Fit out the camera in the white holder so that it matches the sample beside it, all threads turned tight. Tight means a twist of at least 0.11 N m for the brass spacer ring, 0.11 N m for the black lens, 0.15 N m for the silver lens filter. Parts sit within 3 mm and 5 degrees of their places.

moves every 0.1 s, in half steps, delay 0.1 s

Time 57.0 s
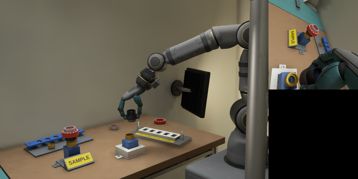C510 R493570503503600500400503493033t513516604i518561605m503562606e588502484

R494506501498368505500
R496506502497366503500
R497508503497366503500
R500508504496366502500e382544525
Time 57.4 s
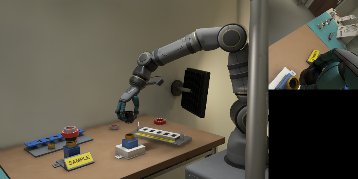C510 R492571503501600501430502429033t513516604i518561605m503562606e572505488

R502510504497366499500
R501510502497368499500
R502510504499372498500t502520495
R502510504499380498500
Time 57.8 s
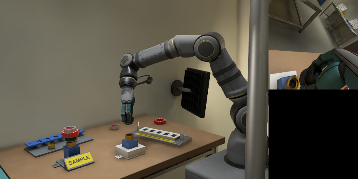C510 R491572503500600501496501400033t513516604i518561605m503562606e555513492

R502508504499400498500
R503506501499422498500
R503502501499450498500
hold
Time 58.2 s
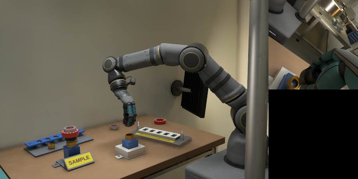C510 R491574503500600500548500412033t513516604i518561605m503562606e547520493

R501500502500490500500
hold
hold
hold
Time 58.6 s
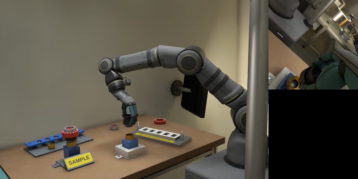C510 R491574503500600500555500416033t513516604i518561605m503562606e546521493

R503512503
R505524502
R505536502
R505538502
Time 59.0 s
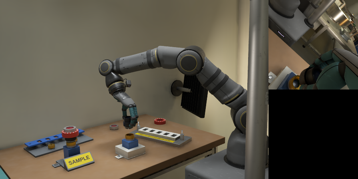C510 R492577503500600500555500416033t513516604i518561605m503562606e546521493

R503534501
R503526501
R503516501
R503508501500506500500
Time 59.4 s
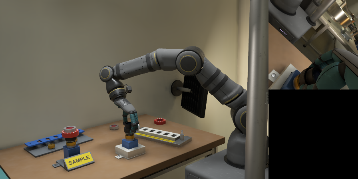C510 R492582503500600500555500416033t513516604i518561605m503562606e546521494

R501502502500534500500e513488494
R500502500500568500500
R500502500501602502500
R500502500499626503500
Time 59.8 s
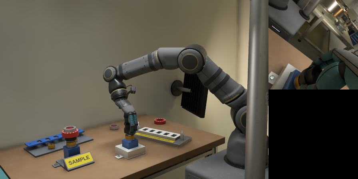C510 R492582503500600501529501404033t513516604i518561605m503562605e549518493

R500500500498638501500
R498500501498644501500
R498502501498646501500
R498502501498644501500
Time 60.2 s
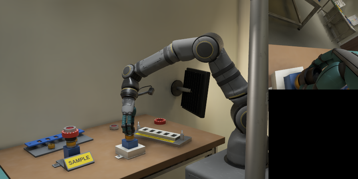C510 R492582502500600501455501411033t514516604i518561605m503562605e564508490

R499502503498634501500
R499502503498622501500
R500502504500602500500
R500500504501586502500
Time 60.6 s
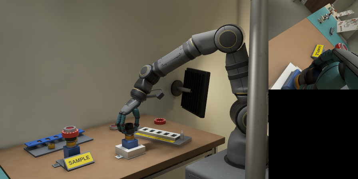C510 R491582502501600500408501461033t514516604i518561605m503562605e579503486

R500502504501570502500
R500502504501560502500
R500502504500552500500
R500502504500550500500
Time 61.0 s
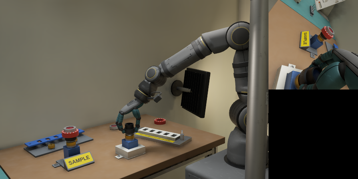C510 R491582502500600500400500496033t514516604i518561605m503562605e585502485

R500502504500548500500
R500502504500546500500
R500502504500546500500
R500502504500546500500t499521495
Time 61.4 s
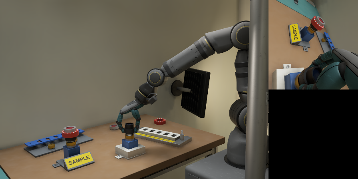C510 R491582502500600499403500522033t514516604i518561605m503562605e586502484

R500502504502548499500
R500502504502548499500
R499502507502552499500
R499502507502556499500
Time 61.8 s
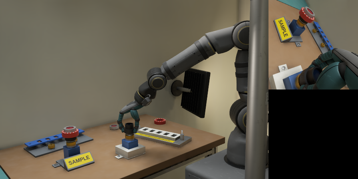C510 R491582502500600499410500544033t512516604i518561605m503562606e586502483

R501502508502562499500
R501502508502572499500
R501502508502590499500
R501502508501610497500
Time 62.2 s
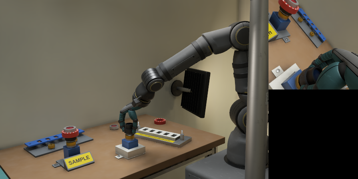C510 R491582502499600499435501576033t512516604i518561605m503562606e582502482

R501502508502622499500e413522486
R501502508502628499500t502521495
R503502507504628498500
R505502507503628497500
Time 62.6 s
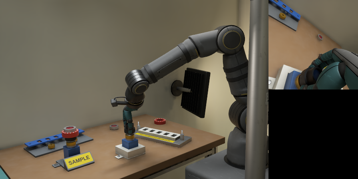C510 R491582503499600499497501600033t512516604i518561605m503562605e568506480

R505502507501632497500
R505502507501636497500
R506502504501640497500
R505502502500640496500
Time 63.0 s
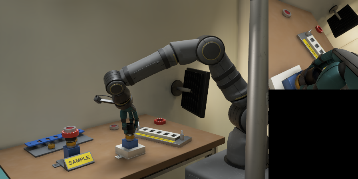C510 R491582504498600500565501576033t513516604i518561605m503562605e553514480

R505502502498636496500
R505504502498626496500t501516496i499492498m500494498
R505502502498592496500t500505499i500497499m500498499
R503502501498558496500t500499500i500501500m500501500
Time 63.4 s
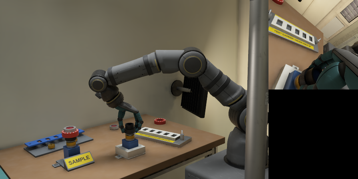C510 R492583504499600500598501517034t512515604i518560605m503561605e543523483

Ri500502500m500502500
R503500501499512498500t501499500i500503500m500503500
Rt500499500i500503500m500503500
Rt500495500i500506500m500506500
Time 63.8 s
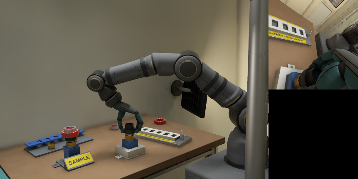C510 R492583504500600500600500505039t512512604i518563605m503564605e542524484

hold
Rt500497500
R500498500500480500500t501500500
R499498498500448500500
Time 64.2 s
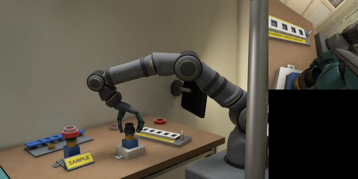C510 R492583504500600500600500505047t512509604i518568605m503569605e542524484

R499496498500410500500t500501500
R500496500500382500500
R500496500500364500500
R500498500500356500500
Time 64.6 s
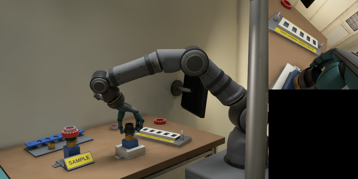C510 R491582503500600500581501558047t513510604i518568605m503569605e548518480

R501498502502352499500
R501498502502352499500
R501498502500352500500
R500498500500352500500
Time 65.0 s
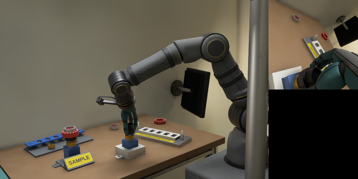C510 R491582504500600499514501599046t512510604i518568605m503569605e564508480

R502498499500352500500
R502500499501352502500
R502500499501360502500
R503498501499372503500
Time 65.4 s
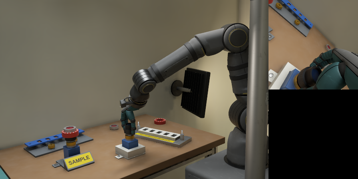C510 R491583503501600499438501578046t512510604i518568605m503569605e581503482

R501498502499390503500
R500496504499406503500
R498496505500418504500
R499496507499424503500
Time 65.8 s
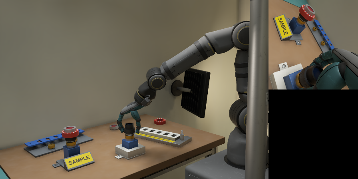C510 R492583503502600499405502532046t512510604i518568605m503569605e586502484

R498496505501422502500
R498496505501418502500
R496498502499406503500
R496496502499390503500
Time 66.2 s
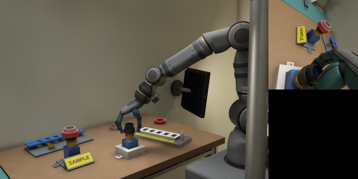C510 R492583503502600500401502489046t512510604i518568605m503569605e583502485

R496496500497374503500
R496496502497362503500
R498498501497354503500
R500500500496352502500e383550527
